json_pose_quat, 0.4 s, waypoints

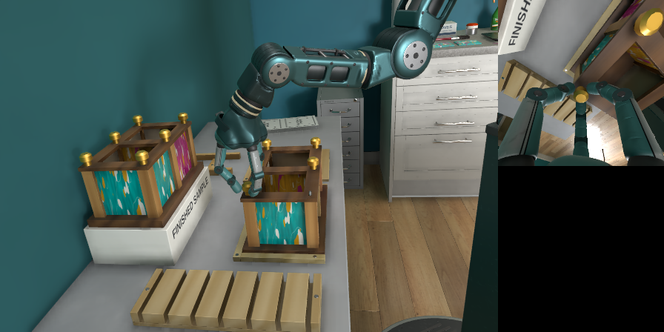R 141 499 158, 0 0 -100, -42 -91 0, 24, tips 0 -20 153, 17 10 153, -18 10 153. Base. Camera -560 734 525, 86 -30 -40, -37 -92 -11
{"arm": {"position": [0.141, 0.499, 0.158], "rotation": [0.001, 0.977, -0.213, 0.000], "gripper": 0.024, "thumb": [0.000, -0.020, 0.153], "index": [0.017, 0.010, 0.153], "middle": [-0.018, 0.010, 0.153]}, "base": [0.000, 0.000, 0.000]}

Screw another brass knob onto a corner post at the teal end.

{"arm": {"position": [0.142, 0.498, 0.157], "rotation": [0.002, 0.809, -0.587, -0.003], "gripper": 0.005, "thumb": [0.000, -0.012, 0.149], "index": [0.005, 0.004, 0.147], "middle": [-0.005, 0.003, 0.147]}, "base": [0.000, 0.000, 0.001]}
